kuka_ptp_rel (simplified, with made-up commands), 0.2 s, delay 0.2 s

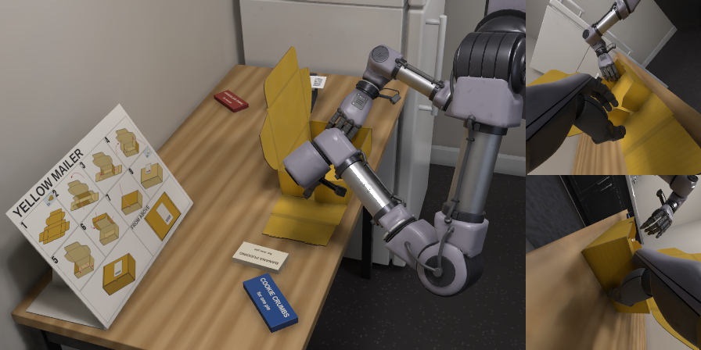R joints 13 -2 96 49 -92 -109, 508 -108 871, 47 26 -84, -34 93 10, 4, tips 15 45 123, 22 65 123, 5 63 126, -12 64 121, -32 65 109. L joints -9 25 130 63 -75 -61, 406 200 951, 36 -17 -92, -18 95 -25, 38, tips 15 -20 124, 23 -73 125, 5 -73 125, -13 -74 122, -38 -94 107. Torso joints 592. Base. Camera -237 1206 1809, 50 -65 -57, -82 -57 -7

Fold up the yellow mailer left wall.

R: GRIP(0.0)
L: PTP_REL {A1 0.40, A2 4.55, A3 -2.23, A4 5.91, A5 0.33, A6 4.37}
L: SET_little({little_x 0.1, little_y 1.5, little_z 0.7})
